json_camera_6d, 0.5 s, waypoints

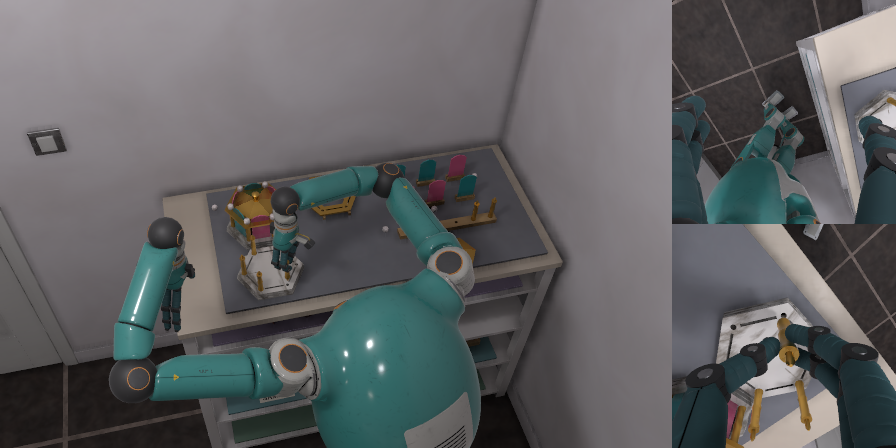R -132 104 1953, -3 69 73, -45 64 -62, 4, tips 0 -11 145, 12 9 146, -12 11 146. L -359 174 1681, -2 65 76, 16 -74 65, 126, tips 0 75 145, 12 -74 147, -12 -74 147. Base. Camera 1682, 1 -65 -76
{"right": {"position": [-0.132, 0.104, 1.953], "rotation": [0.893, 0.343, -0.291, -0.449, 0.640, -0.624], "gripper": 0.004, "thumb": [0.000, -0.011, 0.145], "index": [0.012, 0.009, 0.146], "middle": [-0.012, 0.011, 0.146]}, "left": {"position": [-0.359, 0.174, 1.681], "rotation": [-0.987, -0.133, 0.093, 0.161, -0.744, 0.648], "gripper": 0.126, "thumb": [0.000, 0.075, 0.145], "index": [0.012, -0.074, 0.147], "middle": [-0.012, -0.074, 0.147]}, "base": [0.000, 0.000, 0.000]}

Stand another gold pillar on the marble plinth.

{"right": {"position": [-0.132, 0.111, 1.961], "rotation": [0.893, 0.346, -0.287, -0.448, 0.639, -0.626], "gripper": 0.000, "thumb": [0.000, -0.005, 0.142], "index": [0.012, 0.004, 0.144], "middle": [-0.012, 0.005, 0.144]}, "left": {"position": [-0.359, 0.174, 1.681], "rotation": [-0.986, -0.136, 0.095, 0.165, -0.744, 0.647], "gripper": 0.126, "thumb": [0.000, 0.075, 0.145], "index": [0.012, -0.074, 0.147], "middle": [-0.012, -0.074, 0.147]}, "base": [-0.001, 0.000, 0.000]}
